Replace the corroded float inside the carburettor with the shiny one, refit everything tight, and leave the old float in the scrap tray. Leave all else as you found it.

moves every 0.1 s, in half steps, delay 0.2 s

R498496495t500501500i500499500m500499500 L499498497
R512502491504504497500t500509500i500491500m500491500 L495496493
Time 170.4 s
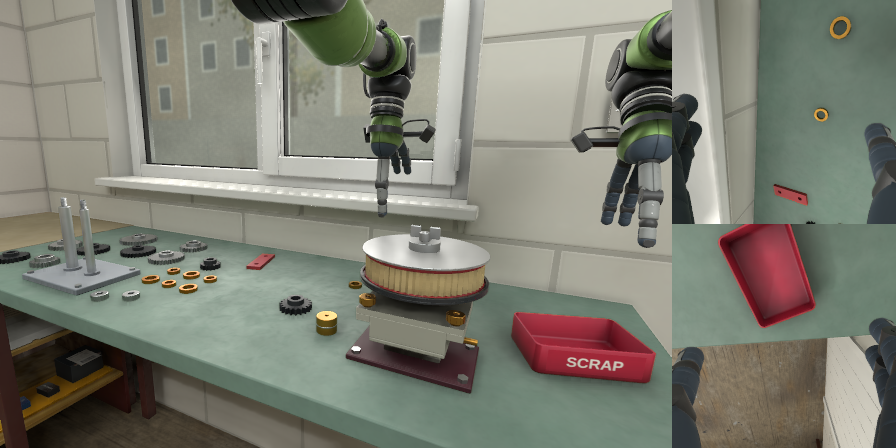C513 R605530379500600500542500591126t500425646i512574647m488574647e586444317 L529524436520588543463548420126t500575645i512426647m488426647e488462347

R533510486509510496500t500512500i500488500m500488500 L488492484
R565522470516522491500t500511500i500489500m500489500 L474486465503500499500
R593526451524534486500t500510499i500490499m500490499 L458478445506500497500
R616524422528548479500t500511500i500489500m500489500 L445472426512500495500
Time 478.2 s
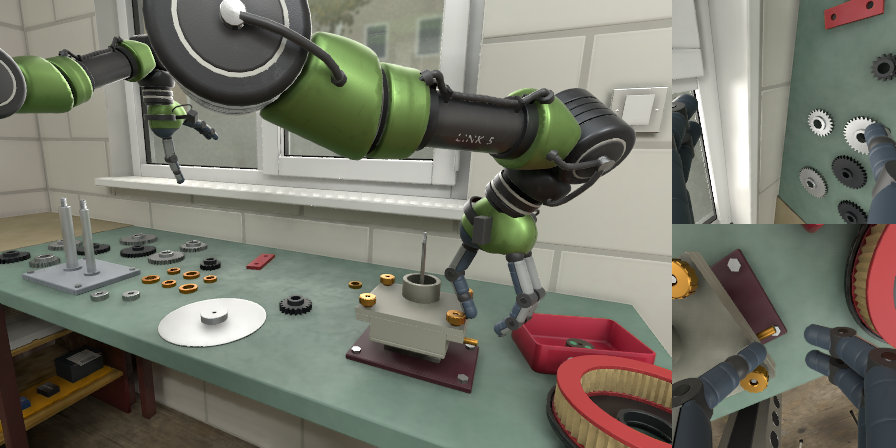C513 R547557364500600500566500425030t500477645i512524646m488524647e478486323 L413511481528572563468569435126t500575645i512426647m488426647e376485380

R456498469
R485498462
R524500481
R553500495
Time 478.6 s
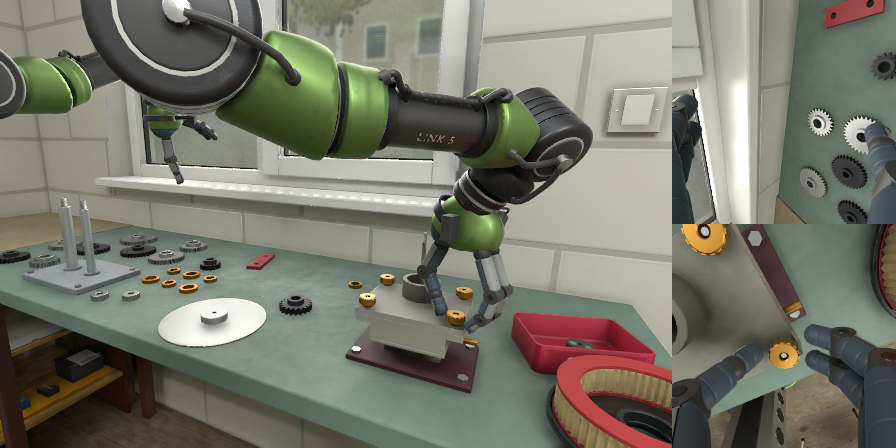C513 R540557362500600500566500425032t500475645i512524646m488524647e471486321 L413512481528572563468569435126t500575645i512426647m488426647e375485380

R560500487t500502500
R554498482t500506499
R542500494t500510499
R514500512t500512498
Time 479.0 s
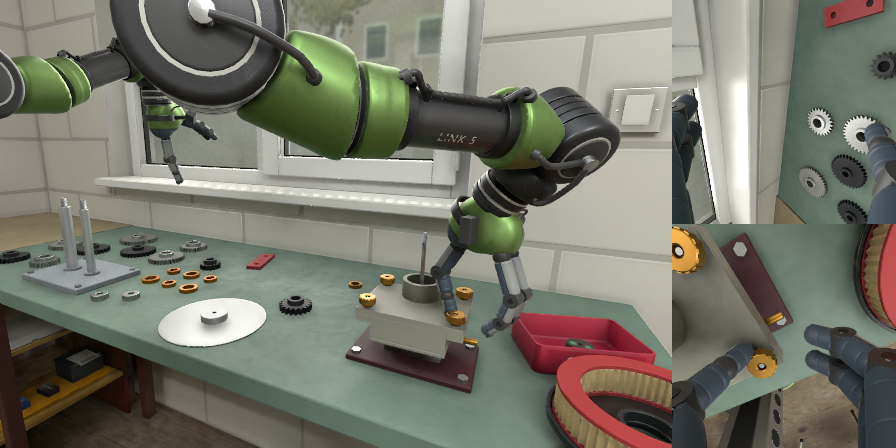C513 R547557361500600500566500425041t500466647i512524646m488524647e476486323 L413512482528572563468569435126t500575645i512426647m488426647e375485380

R478498531t500506499
R451498535t500501500
R441498524t500498500
R453498511
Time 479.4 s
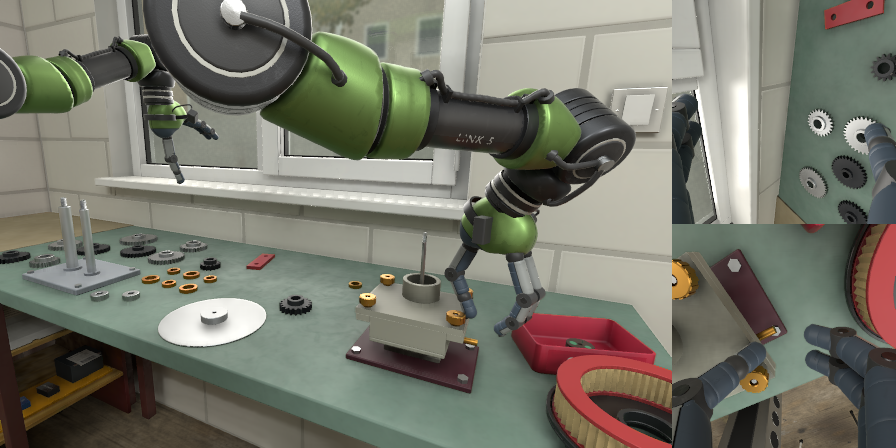C513 R549557363500600500566500425030t500477645i512524646m488524647e480486324 L414511481528572563468569435126t500575645i512426647m488426647e375485380

R471498502
hold
hold
hold
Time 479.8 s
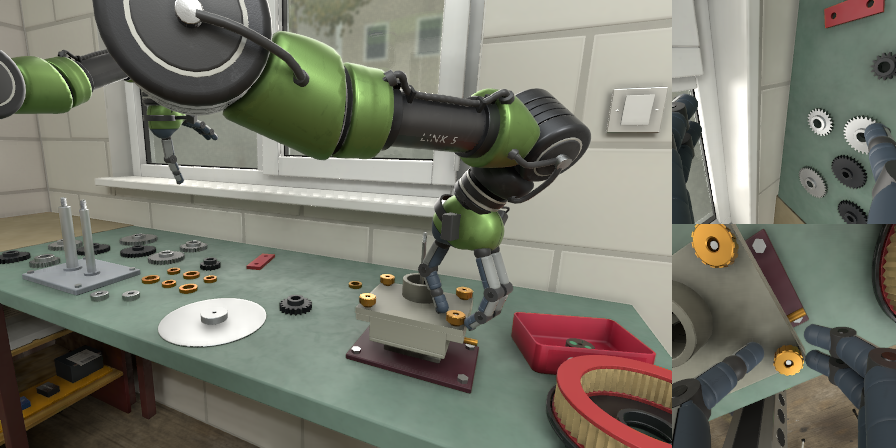C513 R541557365500600500566500425032t500475645i512524646m488524647e473486322 L413512481528572563468569435126t500575645i512426647m488426647e375485380

hold
R493500492
R487500486
R487500486
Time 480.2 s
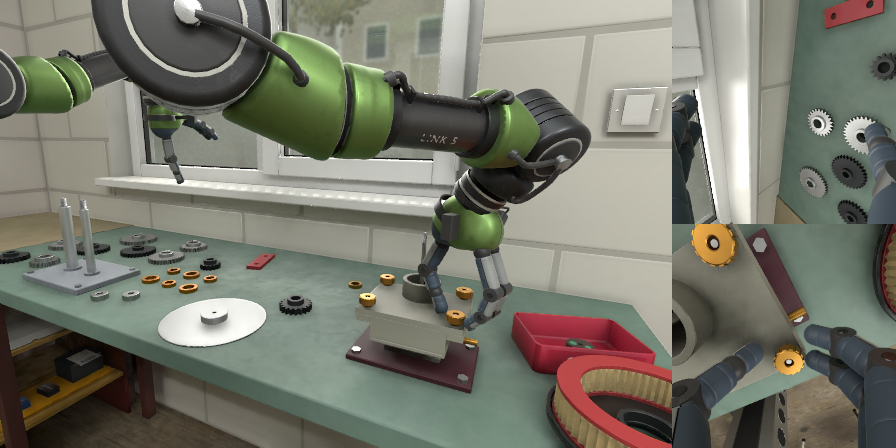C513 R541557365500600500566500425032t500475645i512524646m488524647e473486322 L413511481528572563468569435126t500575645i512426647m488426647e375485380

hold
hold
hold
hold
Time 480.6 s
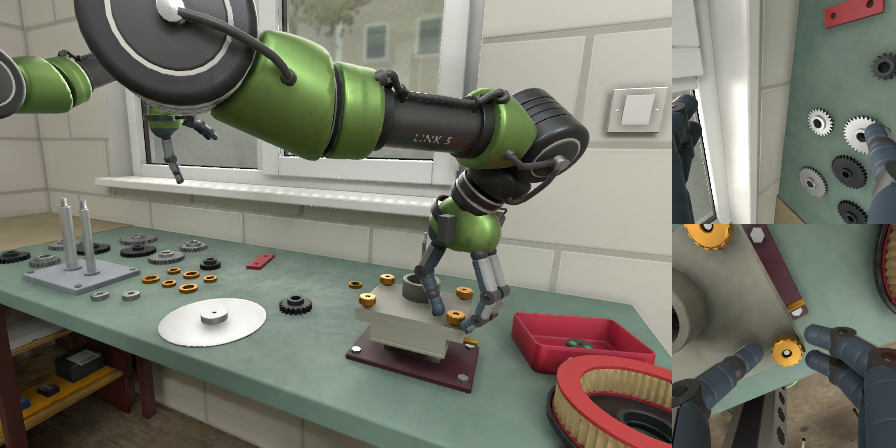C513 R540557363500600500566500425032t500475645i512524646m488524647e472486321 L413511481528572563468569435126t500575645i512426647m488426647e375485380

R498498499t500504500i500496500m500495500
R498496499
Rm500495500
R499500497t500504500i500496500m500495500
Rt500504500i500496500m500495500
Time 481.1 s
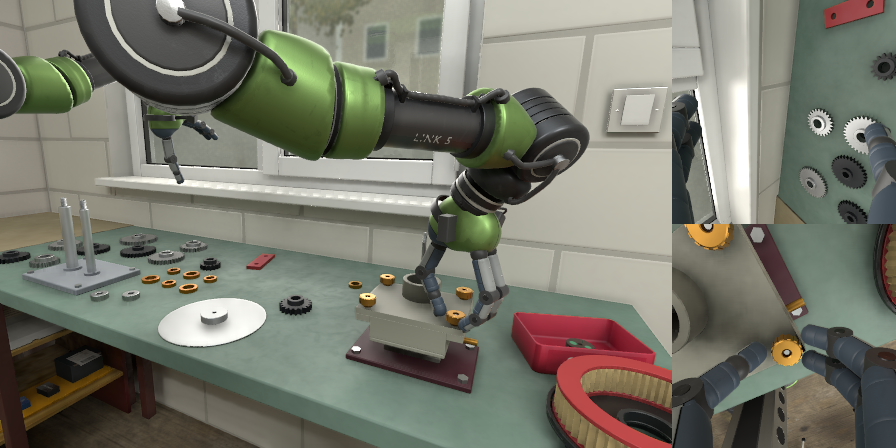C513 R540557364500600500566500425026t500478645i512521646m488521647e472486321 L413511481528572563468569435126t500575645i512426647m488426647e375485380

Rm500495500
Rt500504500i500496500m500498500
Rt500499501i500496501m500501500
Rt500499500
Rt500505498i500497499m500495498
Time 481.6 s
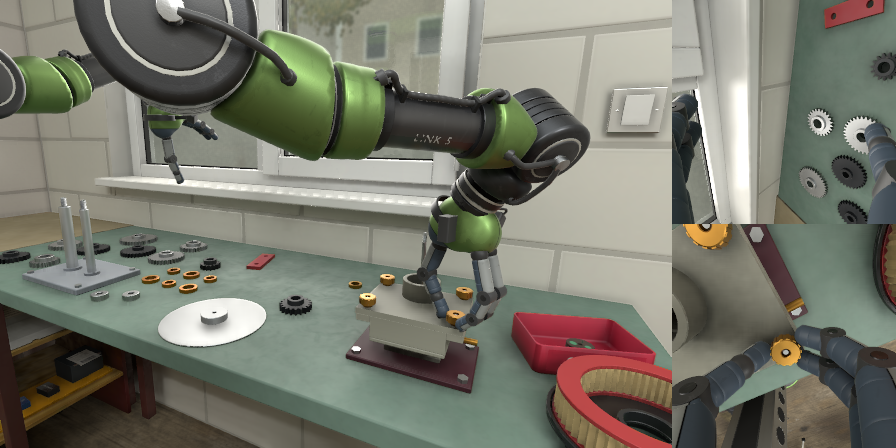C513 R540557363500600500566500425018t500482646i512516646m488517647e472486321 L413511481528572563468569435126t500575645i512426647m488426647e375485380

Rt500517493i500489495m500485495
R498500499500504500500t500519492i500487494m500484494
R496498498500528500500t500520491i500485494m500483494
R495498497500554500500t500521490i500485493m500483493
R495498497500576500500t500521490i500484493m500482493
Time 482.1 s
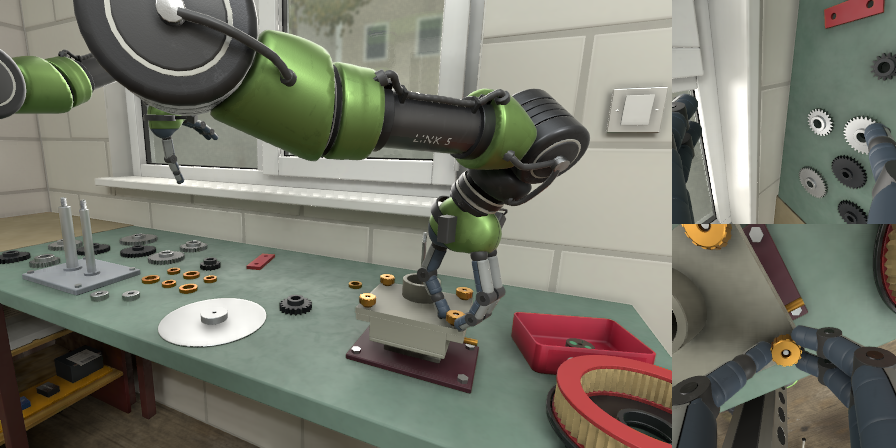C513 R540557363500600500565500424014t500484645i512514646m488515646e472486321 L413511481528572563468569435126t500575645i512426647m488426647e375485380

R494498499501586498500t500524488i500481492m500481492
R496498500501588498500t500526486i500479490m500479490
R496498500503590499500t500528484i500477489m500477489
R496498500502590501500
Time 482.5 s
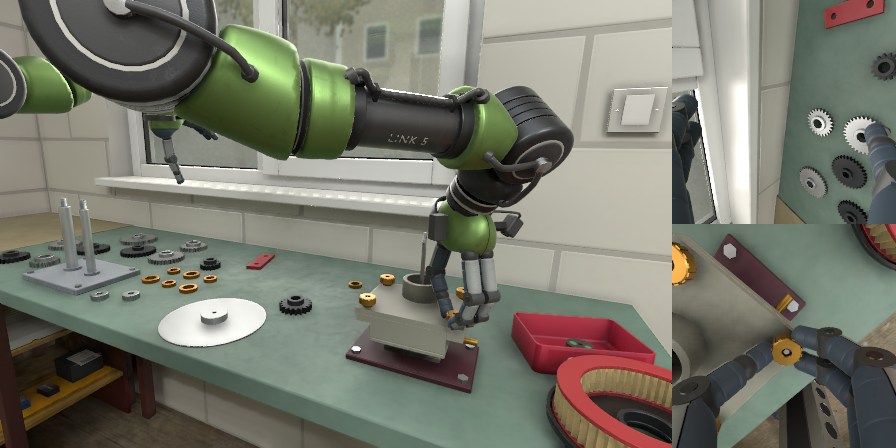C513 R540557363500600499523499403013t500484644i512515646m488514646e463486318 L413511481528572563468569435126t500575645i512426647m488426647e375485380

R496496500502586501500t500528485
R493498501502562501500i500480490m500475488
hold
Ri500483492m500472487
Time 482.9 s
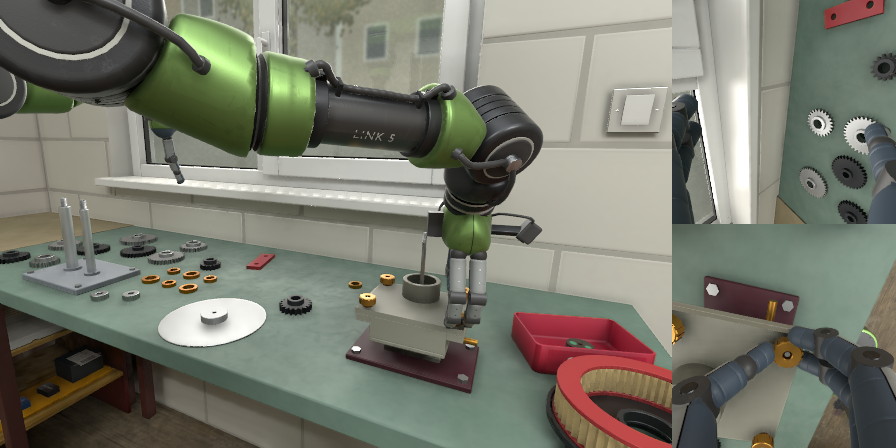C513 R541557364500600500481500402012t500485644i512511645m488517647e458485316 L414511481528572563468569435126t500575645i512426647m488426647e376485380

Rt500526486i500485493m500470486
R486498501
hold
Rt500514494i500493497m500484494
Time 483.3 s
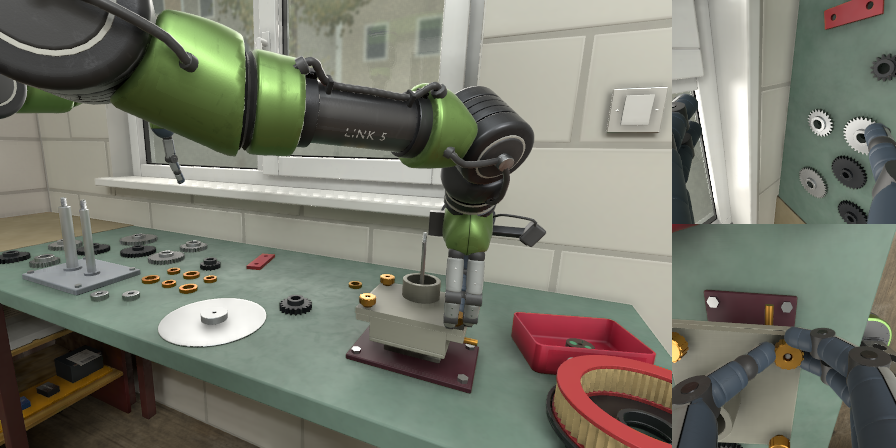C513 R541557363500600500471500404011t500486643i512509645m488518647e457485315 L414511481528572563468569435126t500575645i512426647m488426647e376485380

R486500501t500501500i500499500m500499500
Rt500499500i500501500m500501500
Rt500497500i500502500m500502500
Rt500497499i500503499m500503499
R487498499t500491501i500512500m500507500
R487490499t500482501i500524500m500516499
R493476501t500476502i500533499m500520500
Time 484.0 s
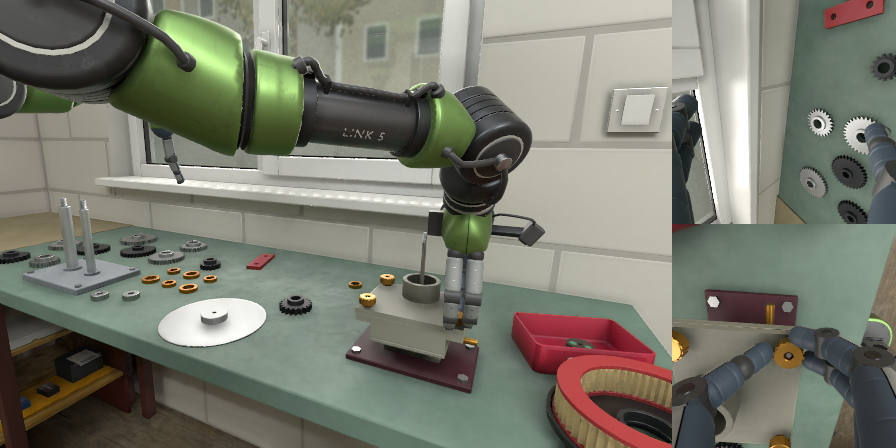C513 R541557364501600500471501404019t500482644i512514645m488521647e456485315 L413511481528572563468569435126t500575645i512426647m488426647e375485380

R498462499t500482501i500525500
R503448495i500511500
R516450488500494500500t500496500i500500501
R536466476500488500500
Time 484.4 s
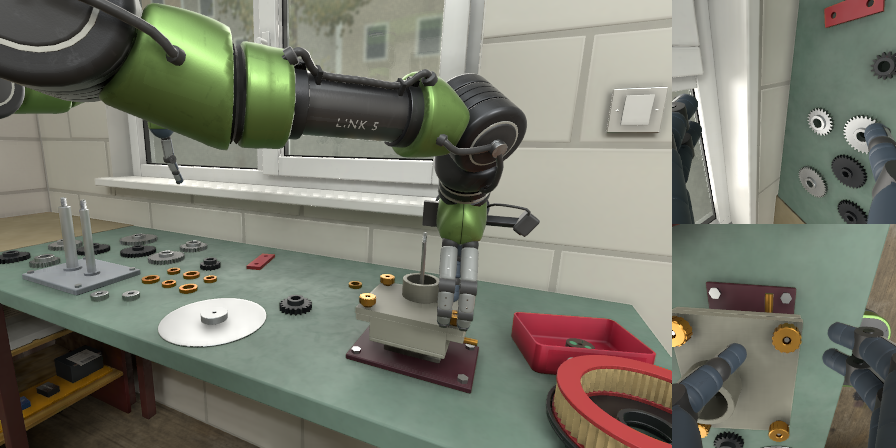C513 R539552364500600500472500404067t500459646i512545646m488541647e455485315 L413511481528572563468569435126t500575645i512426647m488426647e375485380

R560492462500478500500
R584516448500472500500
R601532437500466500500
R611538431500462500500
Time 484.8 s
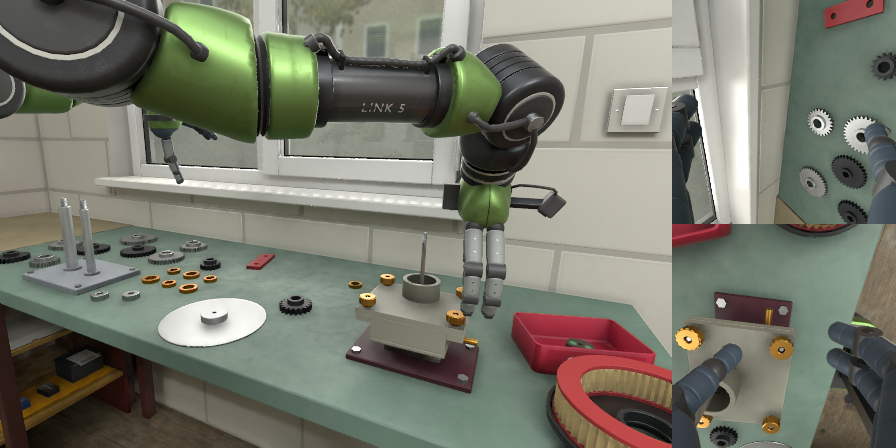C513 R546549360500600500479500402068t500457646i512542647m488542647e458485317 L413511481528572563468569435126t500575645i512426647m488426647e375485380

R614540430500460500500
R615540429498460499500
R609538430498462499500
R605536434498464499500
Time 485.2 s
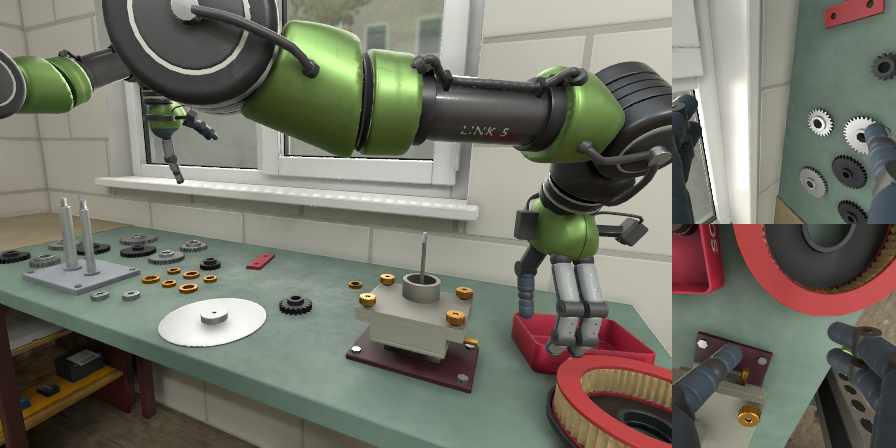C513 R564555349500600501500501400068t500457646i512542647m488542647e477486322 L413511481528572563468569435126t500575645i512426647m488426647e376485380

R587528445500470500500
R563520460500476500500
R537512475
hold
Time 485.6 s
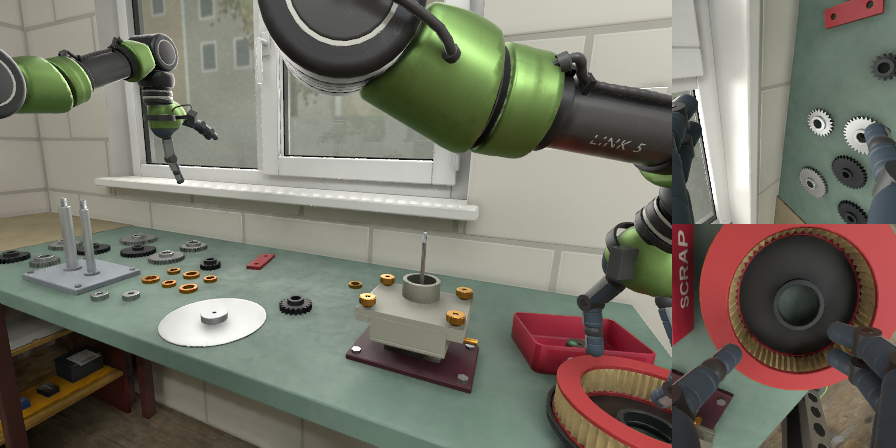C513 R581561339500600500520500402068t500457646i512542647m488542647e500482321 L413511481528572563468569435126t500575645i512426647m488426647e375485380

hold
R499498497
hold
hold
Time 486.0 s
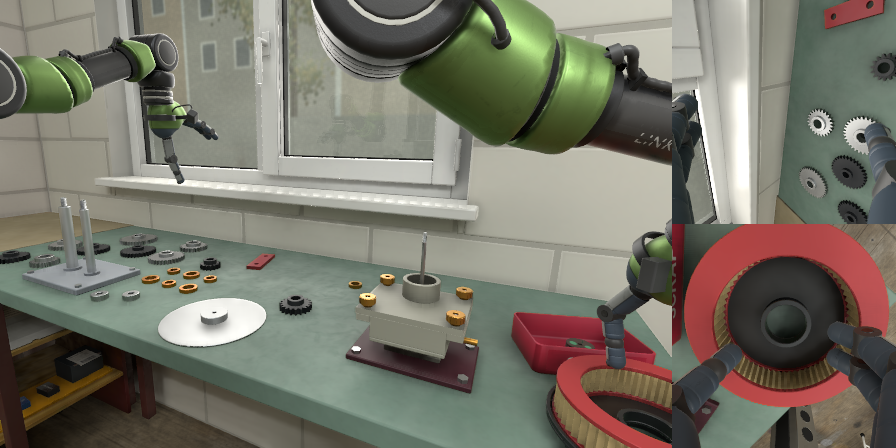C513 R585563337500600500524500403068t500457646i512542647m488542647e507479321 L413511481528572563468569435126t500575645i512426647m488426647e375485380

R499506497501498498500
R499516497
R499530497
R499538497
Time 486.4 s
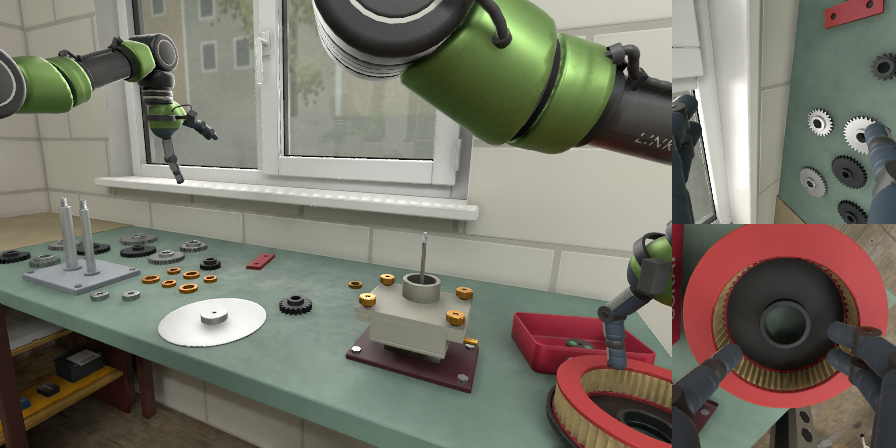C513 R585563337500600500525500403068t500457646i512542647m488542647e508479321 L413511481528572563468569435126t500575645i512426647m488426647e375485380

R498544499
R498546499
R498540499498500499500
R498530499
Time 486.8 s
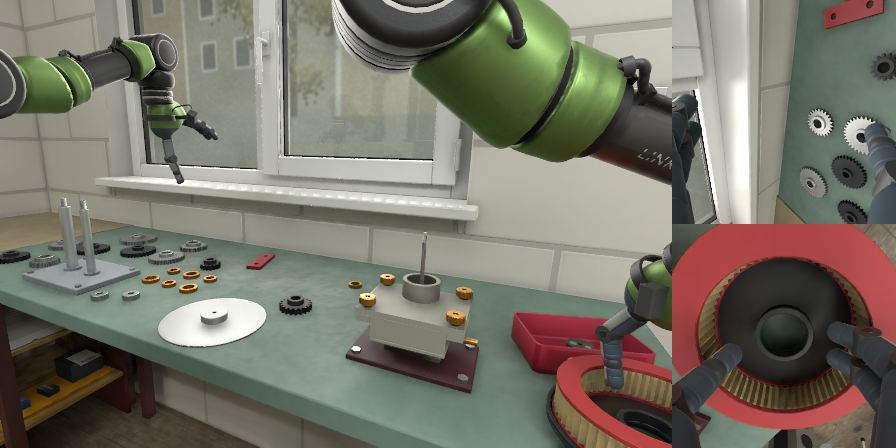C513 R585571337500600501525500403068t500457646i512542647m488542647e512477320 L413511481528572563468569435126t500575645i512426647m488426647e375485380

R498518499
hold
hold
hold
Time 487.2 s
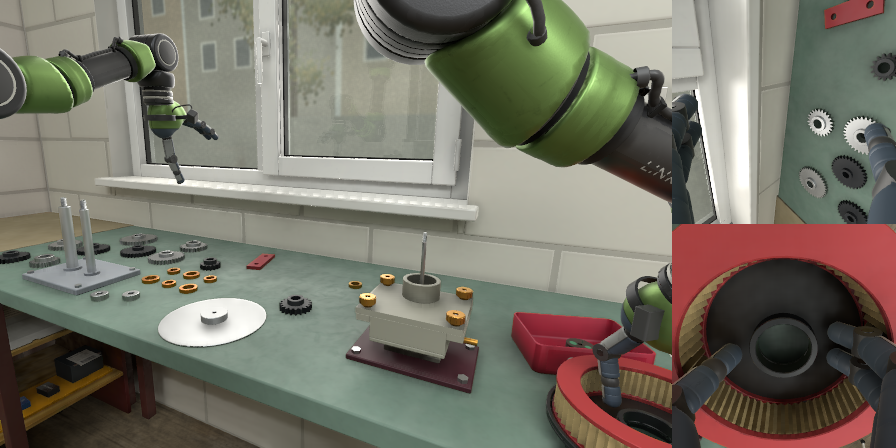C513 R585575337500600500525500403068t500457646i512542647m488542647e515475321 L413511481528572563468569435126t500575645i512426647m488426647e375485380

hold
Rt500505500i500495500m500495500
R498500499
R498502499t500505500i500495500m500495500
Rt500505500i500495500m500495500
Rt500505500i500495500m500495500
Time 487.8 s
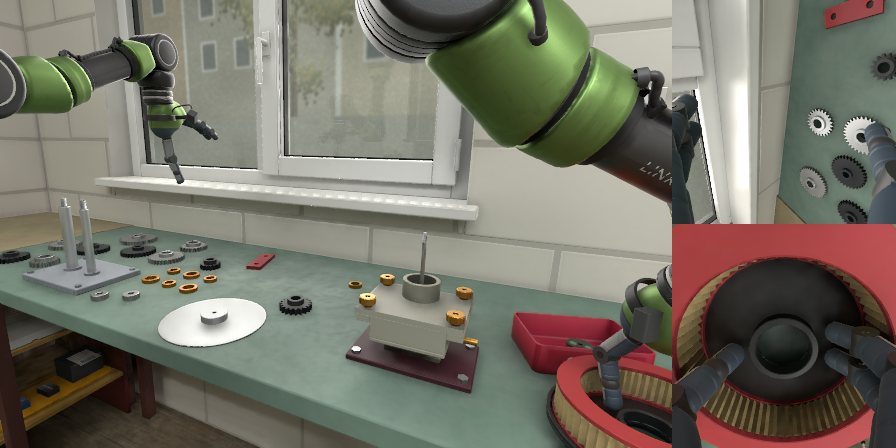C513 R585576337500600500525500403060t500461646i512538647m488538647e515475321 L413511481528572563468569435126t500575645i512426647m488426647e375485380

Rt500505500i500495500m500495500
Rt500505500i500495500m500495500
Rt500499500i500495500m500495500
Rt500499500i500499500m500499500
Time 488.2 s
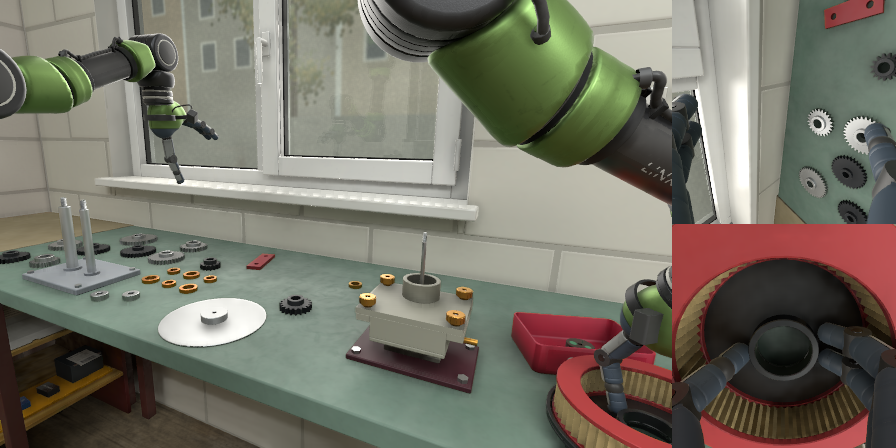C513 R585576337500600500525500403052t500465646i512534647m488534647e516475321 L413511481528572563468569435126t500575645i512426647m488426647e375485380

Rt500508498i500495499m500495499
Rt500517496i500490498m500490498
R497496501t500523494i500486497m500486497
R496484500i500485497m500486497
R496466498i500484496m500484496
R498434499
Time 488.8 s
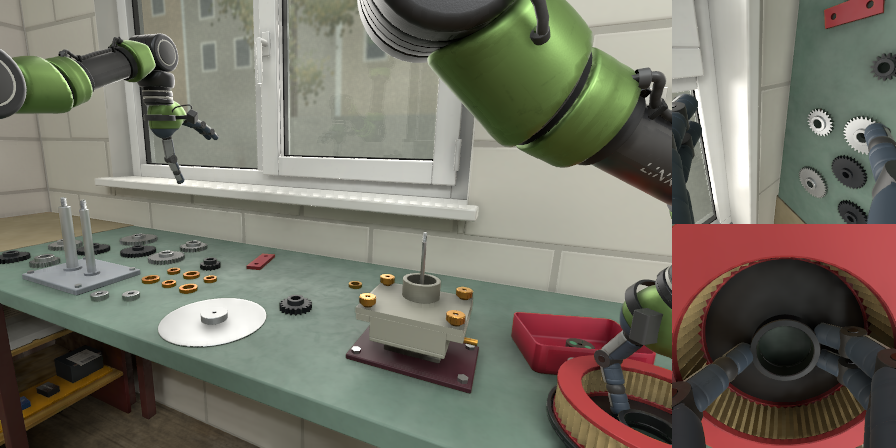C513 R585576337500600499525499403046t500468645i512532647m488532647e515475321 L413511481528572563468569435126t500575645i512426647m488426647e375485380

R498404499
R497376501
R494362503
R482360513
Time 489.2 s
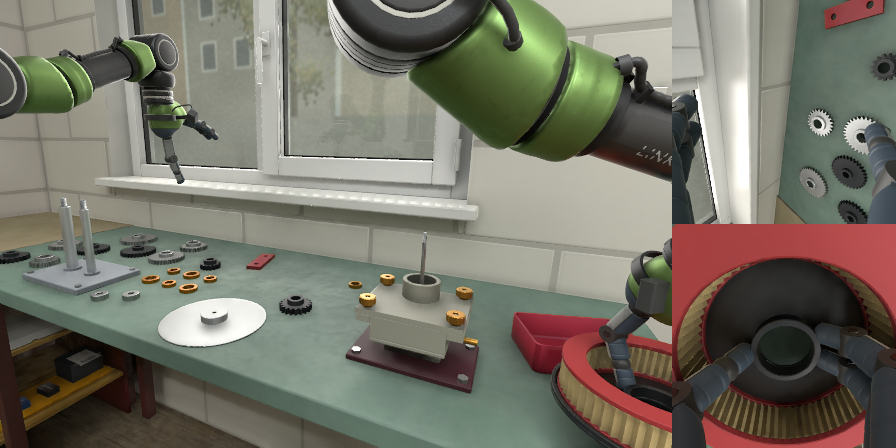C513 R585565337500600500525500403046t500468645i512532647m488532647e510478321 L413511481528572563468569435126t500575645i512426647m488426647e375485380

R469364526
R450380545
R433396563
R416418577
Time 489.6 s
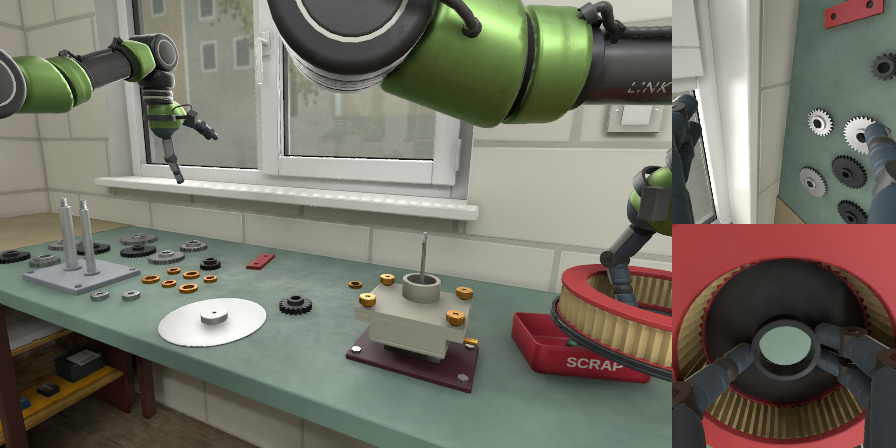C513 R583543339501600500525500403046t500468645i512532647m488532647e501481321 L413511481528572563468569435126t500575645i512426647m488426647e375485380

R407434586
R402450590
R401460592
R400466593
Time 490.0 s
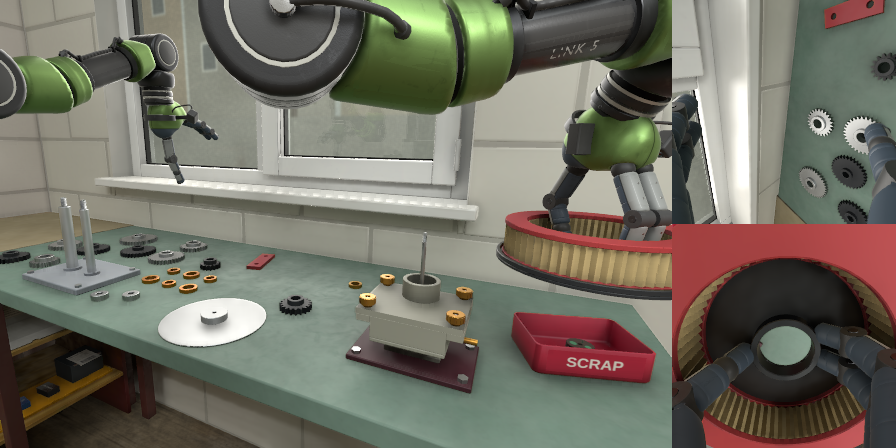C513 R569530352501600499525499403046t500468645i512532647m488532647e490484323 L413511481528572563468569435126t500575645i512426647m488426647e375485380

R399468595
R399468595
R400468593
R406472587
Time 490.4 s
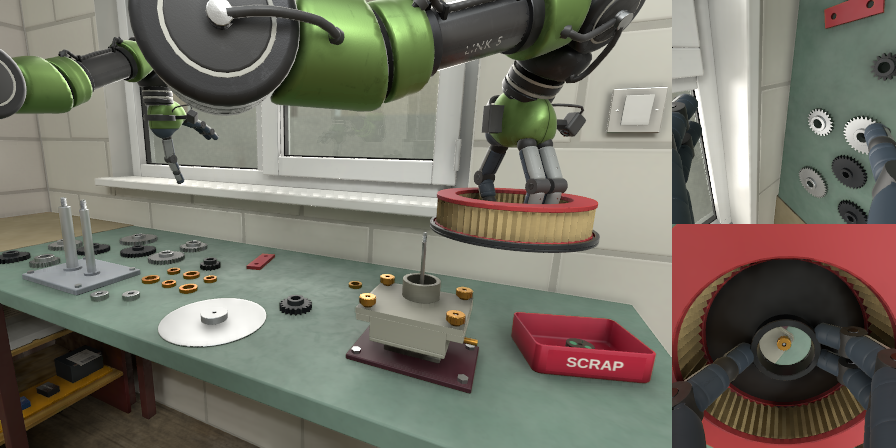C513 R553525368501600499525499403046t500468645i512532647m488532647e478486323 L413511481528572563468569435126t500575645i512426647m488426647e375485380

R415482579
R436506558
R455536539
R478572520
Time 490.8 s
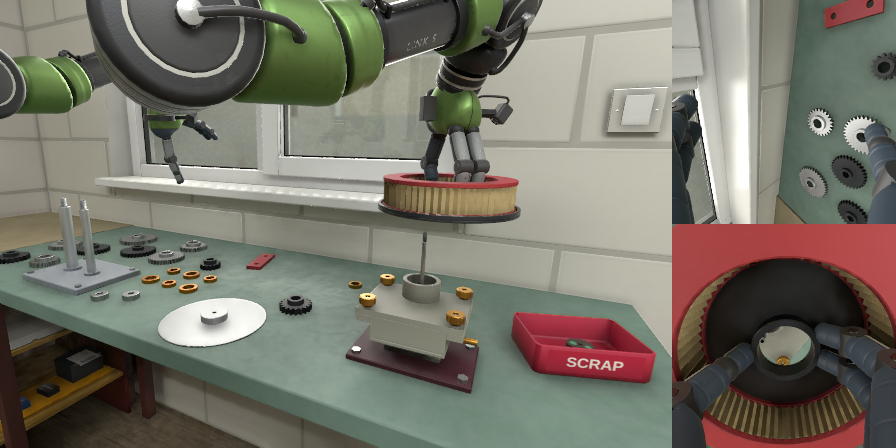C513 R538521382501600499525499403046t500468645i512532647m488532647e471486321 L413511481528572563468569435126t500575645i512426647m488426647e375485380

R489598508502500501500
R496600500
R498584499
R499560497
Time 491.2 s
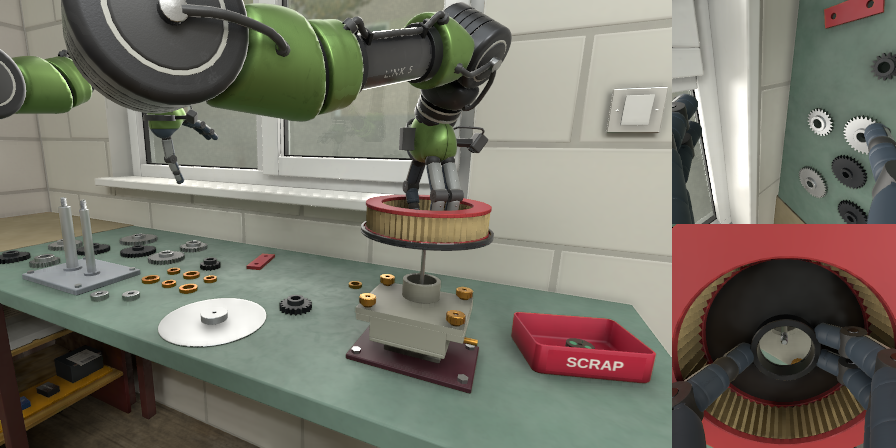C513 R534536386500600499525500403046t500468645i512532647m488532647e468486319 L413511481528572563468569435126t500575645i512426647m488426647e375485380

R499540497
R499522497
hold
R498500499
